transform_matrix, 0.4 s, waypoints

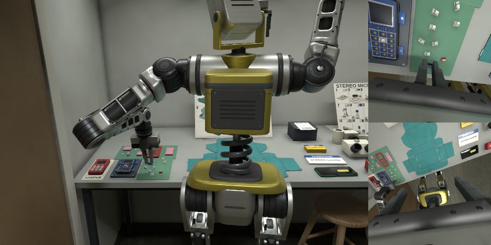R 338 -47 554, 0 0 -100, 0 -100 0, 110. L 210 357 58, 9 -6 -99, 9 -99 7, 12. Base. Camera -869 4 589, 94 17 -31, 17 -98 -3
right matrix: 1.000 -0.001 0.000 0.338 -0.001 -1.000 0.002 -0.047 0.000 -0.002 -1.000 0.554; gripper: 0.110
left matrix: 0.991 0.092 0.092 0.210 0.097 -0.994 -0.057 0.357 0.086 0.065 -0.994 0.058; gripper: 0.012
base: 0.000 0.000 0.000

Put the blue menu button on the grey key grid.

left matrix: 0.967 0.110 0.230 0.234 0.139 -0.983 -0.117 0.447 0.213 0.145 -0.966 0.054; gripper: 0.009
